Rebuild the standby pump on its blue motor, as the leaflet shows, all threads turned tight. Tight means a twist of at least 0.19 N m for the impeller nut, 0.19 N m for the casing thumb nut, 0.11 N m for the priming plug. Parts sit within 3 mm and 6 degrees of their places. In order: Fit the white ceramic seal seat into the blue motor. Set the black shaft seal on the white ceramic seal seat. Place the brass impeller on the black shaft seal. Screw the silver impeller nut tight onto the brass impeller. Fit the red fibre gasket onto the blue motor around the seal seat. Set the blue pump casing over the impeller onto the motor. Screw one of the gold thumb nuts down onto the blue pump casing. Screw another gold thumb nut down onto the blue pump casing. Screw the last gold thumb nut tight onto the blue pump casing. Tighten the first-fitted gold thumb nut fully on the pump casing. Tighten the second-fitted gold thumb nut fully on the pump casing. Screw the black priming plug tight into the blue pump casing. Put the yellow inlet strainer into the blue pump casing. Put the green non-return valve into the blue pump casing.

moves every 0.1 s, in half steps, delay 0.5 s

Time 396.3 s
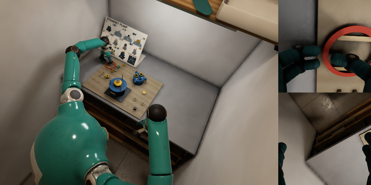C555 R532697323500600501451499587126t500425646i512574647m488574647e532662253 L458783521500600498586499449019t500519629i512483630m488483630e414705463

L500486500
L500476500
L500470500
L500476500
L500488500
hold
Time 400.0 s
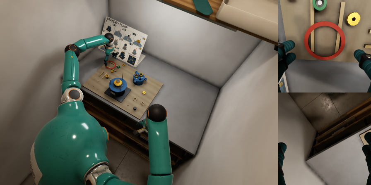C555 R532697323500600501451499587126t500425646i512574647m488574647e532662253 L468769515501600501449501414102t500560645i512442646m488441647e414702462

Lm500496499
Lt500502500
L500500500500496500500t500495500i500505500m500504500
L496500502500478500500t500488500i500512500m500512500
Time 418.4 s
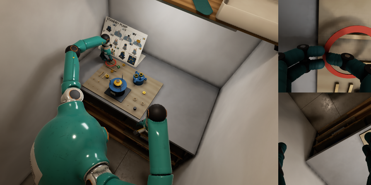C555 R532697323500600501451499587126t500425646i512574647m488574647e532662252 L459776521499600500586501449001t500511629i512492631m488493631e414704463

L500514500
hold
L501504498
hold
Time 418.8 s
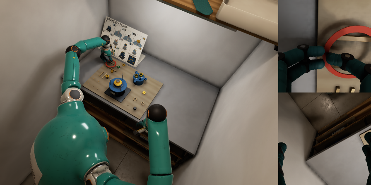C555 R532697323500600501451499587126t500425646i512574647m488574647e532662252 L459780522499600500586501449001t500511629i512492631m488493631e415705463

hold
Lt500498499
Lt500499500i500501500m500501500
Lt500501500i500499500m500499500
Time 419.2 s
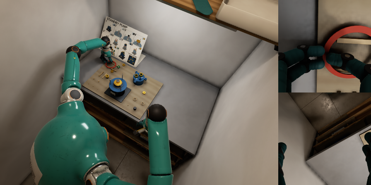C555 R532697323500600501451499587126t500425646i512574647m488574647e532662252 L459782521499600500586501449001t500511629i512492631m488493631e415706463

Lt500502500i500497500m500497500
Lt500504500i500496500m500496500
Lt500505500i500495500m500495500
Lt500510500i500491500m500490500
Lt500510500
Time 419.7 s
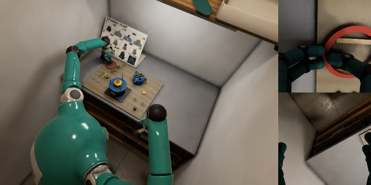C555 R532697323500600501451499587126t500425646i512574647m488574647e532662252 L459782521499600500586501449001t500511630i512492631m488493631e415706463

Lt500509500
hold
Lt500503500
Lt500501500
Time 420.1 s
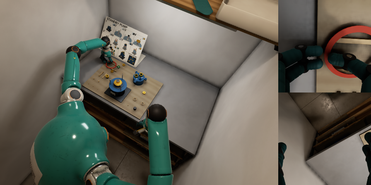C555 R532697323500600501451499587126t500425646i512574647m488574647e532662252 L459782521499600500586501449010t500515630i512488631m488489631e415706463

L500498500t500497500
L500490500t500495500
L500480500t500495500
L500474500
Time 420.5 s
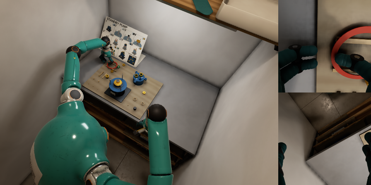C555 R532697323500600501451499587126t500425646i512574647m488574647e532662252 L459782521499600500586501449026t500525630i512481631m488482631e415706463

L497472500
L499480502
hold
hold
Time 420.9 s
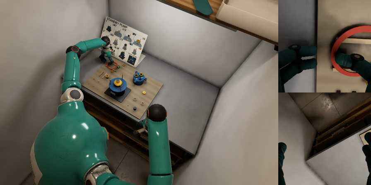C555 R532697323500600501451499587126t500425646i512574647m488574647e532662252 L459781521499600500586501449024t500522630i512481631m488481631e415705463

hold
Lt500502502i500498502m500498502
Lt500512510i500487511m500486511
Lt500533518i500467517m500466517
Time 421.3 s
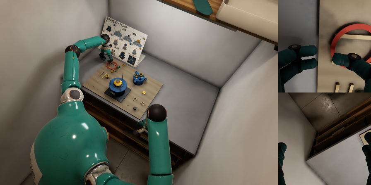C555 R532697323500600501451499587126t500425646i512574647m488574647e532662252 L459776522499600500586501449022t500520629i512481631m488481631e414704463

Lt500546514i500457514m500457514
Lt500538507i500462506m500463506
Lt500522500i500478500m500479500
Lt500512498i500487498m500487498
Lt500506498m500493498
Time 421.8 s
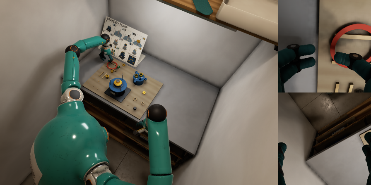C555 R532697323500600501451499587126t500425646i512574647m488574647e532662252 L459776522499600500586501449048t500533640i512468642m488468642e414704463

hold
L505496497501524498500t500492499i500508499m500508499
L515490491501564498500t500488500i500511500m500511500
L520484488500592500500t500489500i500511500m500511500
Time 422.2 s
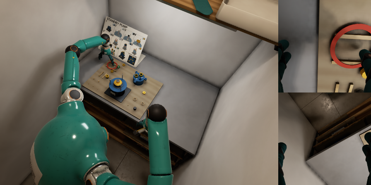C555 R532697323500600501451499587126t500425646i512574647m488574647e532662252 L459776522499600500586501449124t500572647i512430648m488430648e414704463

L521482486500604500500t500499500i500499500m500499500
L523482488500606500500t500497501i500501501m500502501
L522482489500604500500t500500499i500503499m500503499
L523482488500604500500t500498499i500503499m500503499e510492500
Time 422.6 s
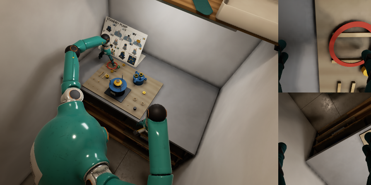C555 R532697323500600501451499587126t500425646i512574647m488574647e532662252 L460775521500600501573501432116t500567646i512434647m488434647e414704463

L522482489501606498500t500498499i500502499m500502499
L518484491501582498500t500497500m500501500
L507494495500540500500t500494501i500504501m500504501
L501498498500510500500t500501500i500501500m500502500
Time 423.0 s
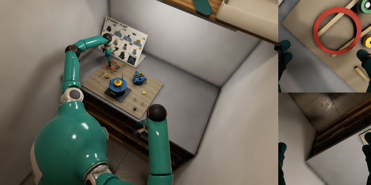C555 R532697323500600501451499587126t500425646i512574647m488574647e532662252 L465772518500600501505501400107t500563646i512438648m488438647e415703463

L500500500t500501500m500499500
Lm500498500
Lt500501500i500499500
Lt500505500i500495500m500495500
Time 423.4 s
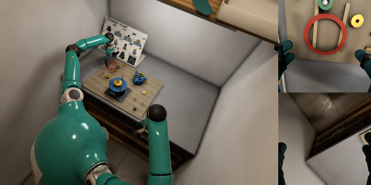C555 R532697323500600501451499587126t500425646i512574647m488574647e532662252 L468769516501600501451501413102t500560646i512440647m488441647e415702463

Lt500507501i500490501m500492501
Lt500511500i500489500m500492500
Lt500507501i500495501m500490500
Lt500504500i500495499m500493499
hold
Lt500504499
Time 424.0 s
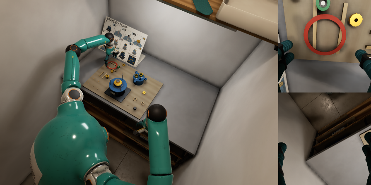C555 R532697323500600501451499587126t500425646i512574647m488574647e532662252 L468769516501600501451501413112t500565646i512436647m488436647e415702463

Lt500503499
L499500502500490500500t500492499i500509500m500509500
L496502502500474500500t500488500i500513500m500512500
L495502503500462500500t500489500i500512500m500512500
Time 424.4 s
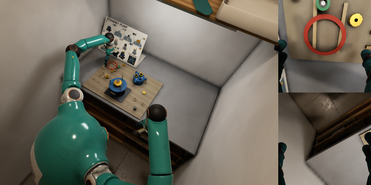C555 R532697323500600501451499587126t500425646i512574647m488574647e532662252 L468769516501600501451501413126t500572647i512428647m488426647e415702463

L495502503500456500500t500492500i500511500m500511500
L495504503500456500500t500494500i500512500m500511500
L492504504498456499500t500494500i500512500m500511500
L492502504498456499500t500494500i500512500m500511500
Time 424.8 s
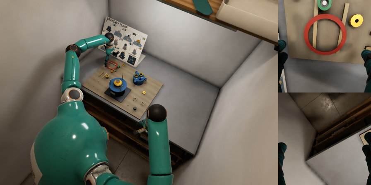C555 R532697323500600501451499587126t500425646i512574647m488574647e532662252 L468769516501600501459501409115t500567646i512435647m488434647e415702463

L495502503500456500500t500493499i500512493m500512496
L495502503499458502500t500493499i500512489m500512492
L493502502499458502500t500492499i500512485m500513486
L493504502500456500500t500491496i500511489m500512487
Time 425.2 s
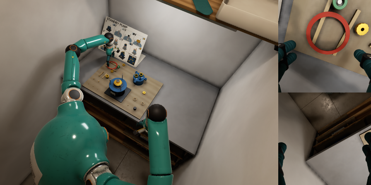C555 R532697323500600501451499587126t500425646i512574647m488574647e532662252 L467769517501600501490501400093t500558646i512449647m488447647e415702463

L495504503500456500500t500490493i500511494m500511491
L495502503498458499500t500490490i500510498m500510496
L495502503498458499500t500487487i500511500m500511499
L493502502500456500500t500489491i500505500m500505500
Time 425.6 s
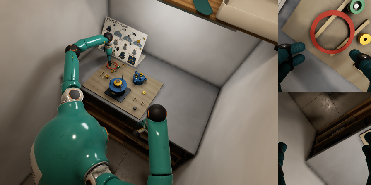C555 R532697323500600501451499587126t500425646i512574647m488574647e532662252 L465770518500600500522500403068t500549645i512465636m488463639e415703463

L493504502499456502500t500492494i500505500m500505500
L493504502499456502500t500494498i500502500m500503500
L495504503500456500500t500495500m500503500
L495502503500456500500t500492500
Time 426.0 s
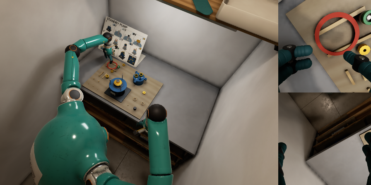C555 R532697323500600501451499587126t500425646i512574647m488574647e532662252 L464770519501600500553500415041t500535635i512477631m488476630e414703463

L493502502500458500500t500497500i500501500
L496502502500468500500t500497500
L496500502500484500500m500501500
L499500502t500497499i500503499m500503499
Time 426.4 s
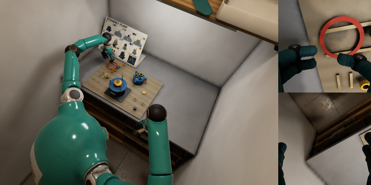C555 R532697323500600501451499587126t500425646i512574647m488574647e532662252 L463771519500600500577500437027t500526629i512481631m488481630e414703463

Lt500499500i500501500m500501500
Lt500498500i500499500m500499500
L500512500
L500532497e504500501
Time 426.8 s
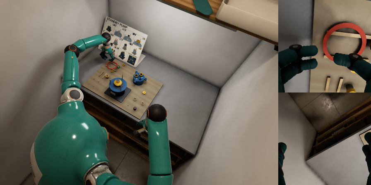C555 R532697323500600501451499587126t500425646i512574647m488574647e532662252 L462772520500600500590500456023t500522629i512482631m488482630e413703463

L500546497
L500544500
L500538500
L500528500
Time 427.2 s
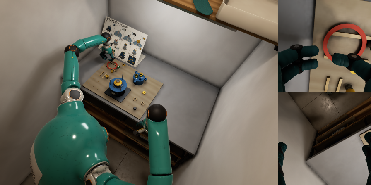C555 R532697323500600501451499587126t500425646i512574647m488574647e532662252 L462772520500600500590500456020t500519629i512483630m488482630e413703463

L500518500
hold
hold
Lt500496500i500504500m500504500
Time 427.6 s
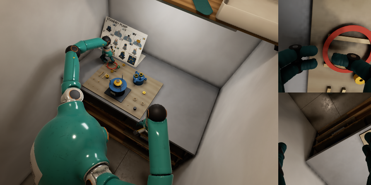C555 R532697323500600501451499587126t500425646i512574647m488574647e532662252 L462781519500600500590500456020t500519629i512482631m488482630e415705463

Lt500495500i500505500
Li500505500m500505500
Lt500497500i500505500m500505500
Lt500497500i500505500m500505500
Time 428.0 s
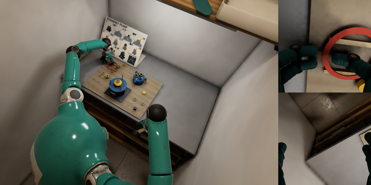C555 R532697323500600501451499587126t500425646i512574647m488574647e532662252 L461784519500600500590500456020t500519629i512482631m488482630e415706463

Lt500497500i500505500m500505500
Lt500497500i500505500m500505500
Lt500496500i500505500m500505500
Lt500501500i500501500m500500501
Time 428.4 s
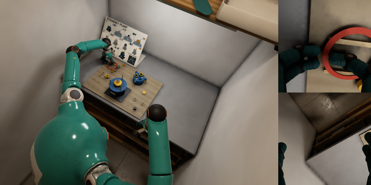C555 R532697323500600501451499587126t500425646i512574647m488574647e532662252 L462784519500600500590500456011t500514629i512486631m488486630e415706463

Lt500499499i500501499m500501499
Lt500498498i500502498m500501498
L500494500
L500484500t500497499i500503499m500503499
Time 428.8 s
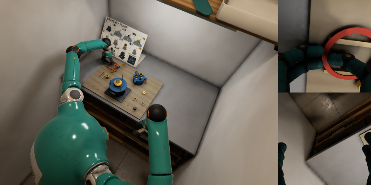C555 R532697323500600501451499587126t500425646i512574647m488574647e532662252 L462784519500600500590500456003t500512630i512492631m488491631e415706463

L500470500
L500466500
L499476502
Lt500497498
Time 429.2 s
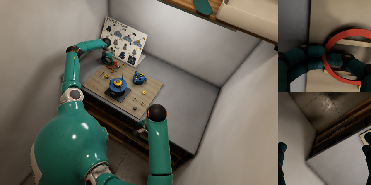C555 R532697323500600501451499587126t500425646i512574647m488574647e532662252 L461784519500600500590500456002t500511629i512492631m488492630e415706463

hold
hold
L491496505499500502500
L481494511
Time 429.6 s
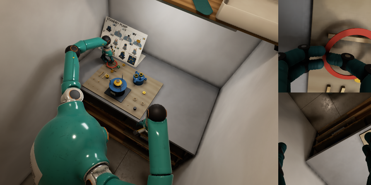C555 R532697323500600501451499587126t500425646i512574647m488574647e532662252 L461777519500600500590500456001t500511629i512493631m488492631e414704463

L484496507499500502500
hold
hold
hold
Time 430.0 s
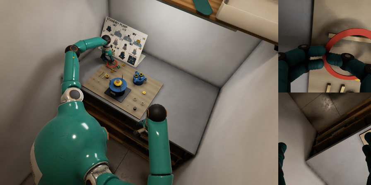C555 R532697323500600501451499587126t500425646i512574647m488574647e532662252 L461777520500600500590500456001t500511629i512493631m488492631e414704463

L502508501500500503500
L502518504502500504500
L500522503
L499520502
L500516500
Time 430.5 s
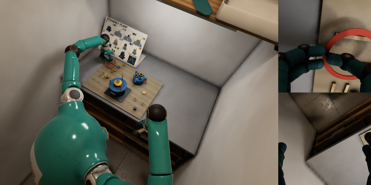C555 R532697323500600501451499587126t500425646i512574647m488574647e532662252 L459776521499600499590501456001t500511629i512493631m488492631e414704463

L500514500
hold
L501504498
hold
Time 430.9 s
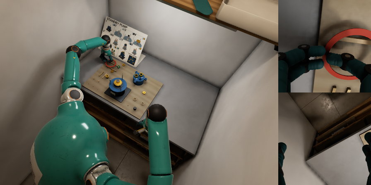C555 R532697323500600501451499587126t500425646i512574647m488574647e532662252 L459780521497600500590503456001t500511629i512493631m488492631e415705463

L500500500
Lt500498499
Lt500499500i500501500m500501500
Lt500501500i500499500m500499500
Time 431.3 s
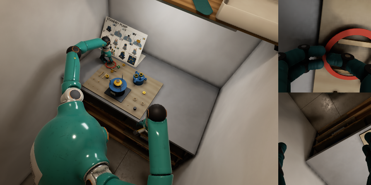C555 R532697323500600501451499587126t500425646i512574647m488574647e532662252 L459782521497600500590502456001t500511629i512493631m488492631e415706463

Lt500502500i500497500m500497500
Lt500504500i500496500m500496500
Lt500506500i500493500m500494500
Lt500507500i500490500m500491500
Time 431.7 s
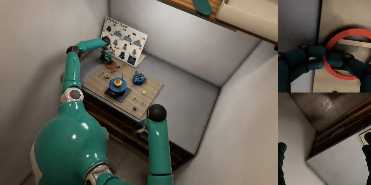C555 R532697323500600501451499587126t500425646i512574647m488574647e532662252 L459782521497600500590502456001t500511629i512493631m488492631e416706463

hold
hold
hold
hold
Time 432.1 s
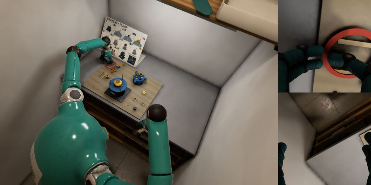C555 R532697323500600501451499587126t500425646i512574647m488574647e532662252 L459782521497600500590502456009t500515630i512489631m488488631e416706463

hold
L500498500
L500490500
L500480500
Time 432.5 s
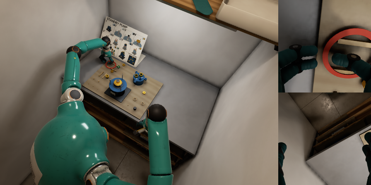C555 R532697323500600501451499587126t500425646i512574647m488574647e532662252 L459782521497600500590502456022t500520629i512481631m488481631e416706463

L500474500
L500472500
L500482500
hold
L500500500
hold
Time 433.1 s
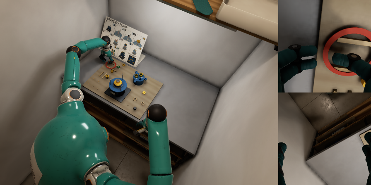C555 R532697323500600501451499587126t500425646i512574647m488574647e532662252 L459780521497600500590503456022t500520630i512481631m488481631e415705463

hold
Lt500506506i500494506m500494506
Lt500523516i500477515m500477515
Lt500539517i500457516m500458516
Lt500543510i500453509m500453509
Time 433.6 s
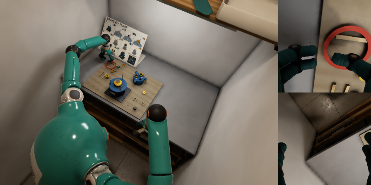C555 R532697323500600501451499587126t500425646i512574647m488574647e532662252 L459776521497600500590502456022t500520630i512481631m488481631e415704463

Lt500533501
Lt500520498i500484498m500483498
Lt500509498
Li500498499
L501498498500508500500t500496500i500503500m500504500
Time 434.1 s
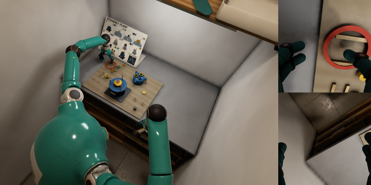C555 R532697323500600501451499587126t500425646i512574647m488574647e532662252 L459776521497600500590502456096t500556648i512442649m488443648e415704463

L509492495500544500500t500488500i500512500m500512500
L518486491498586499500t500488500m500512500
L522482489498608499500t500493500i500504500m500503500
L522482489500610497500i500500501m500500501
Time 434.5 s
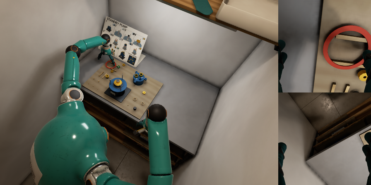C555 R532697323500600501451499587126t500425646i512574647m488574647e532662252 L459776521497600500590502456126t500575646i512427647m488426647e415704463

L523482488500610497500t500503500i500502500m500502500
L520482488500610497500t500500499e501492498
L521482486501610498500t500497499i500502499m500502499e501490498
L522482489501602498500t500498500i500498500m500499500e501496498
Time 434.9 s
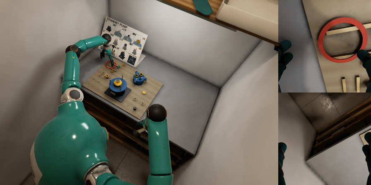C555 R532697323500600501451499587126t500425646i512574647m488574647e532662252 L462774520498600500555501417108t500563646i512438647m488438647e415704463

L513490493500566500500t500495501i500502500m500502500e506496499
Lt500500501i500501500m500501500e504500501
Lt500497500i500504500m500504500
Lt500501499i500500499m500500499
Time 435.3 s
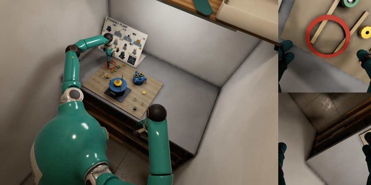C555 R532697323500600501451499587126t500425646i512574647m488574647e531662252 L467770517500600501477501403106t500563646i512440647m488440647e415702463

Li500499500m500499500
Lt500503500i500496500m500497500
Lt500504501i500493501m500494501
Lt500508501i500493500m500490500
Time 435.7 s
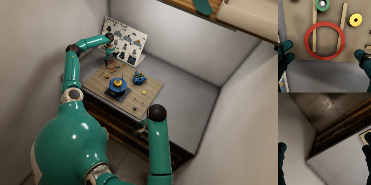C555 R532697323500600501451499587126t500425646i512574647m488574647e532662252 L468769516500600501450501413102t500560646i512441647m488441647e415702463

Lt500509501i500491500m500488500
Lt500510499
Lt500507499i500494500
hold
hold
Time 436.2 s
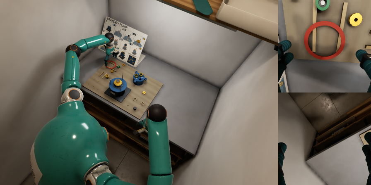C555 R532697323500600501451499587126t500425646i512574647m488574647e532662253 L468769516500600501451501413113t500565646i512434647m488435647e415702463

L496500502500478500500t500495500i500504500m500504500
L492502504500456500500t500488500i500512500m500512500
L489504504500448500500t500488500
L489504504498448499500t500490499i500510499m500510499
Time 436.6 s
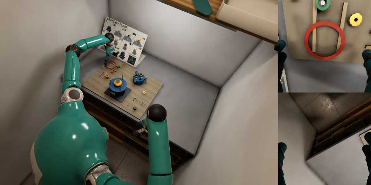C555 R532697323500600501451499587126t500425646i512574647m488574647e532662253 L468769516500600501451501413126t500575646i512426647m488426647e415702463

L489504504498448499500t500493499i500510499m500510499
L489502504500448500500t500494500i500511500m500511500
L489502504500448500500t500495500i500511500m500512500
L490502502500448500500t500494500i500512499m500512499
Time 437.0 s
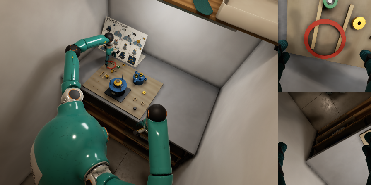C555 R532697323500600501451499587126t500425646i512574647m488574647e532662253 L467769517500600501470501405116t500567646i512434648m488434647e415702463

L489504504500446500500t500493500i500511495m500512495
L489504504499446502500t500492500i500512490m500512489
L489504504497448500500t500491499i500513485m500513485
L490504502498448499500t500491496i500511489m500511489
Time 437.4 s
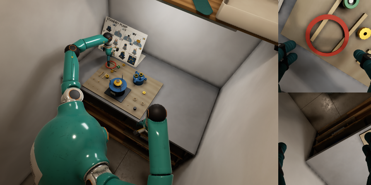C555 R532697323500600501451499587126t500425646i512574647m488574647e532662253 L465770518500600501513501401092t500557646i512448647m488448647e413702462

L489502504500448500500t500491492i500510493m500510494
L489502504500448500500t500491489i500510498m500510498
L489504504500448500500t500488487i500511499m500511499
L490504502499448502500t500490491i500505500m500505500
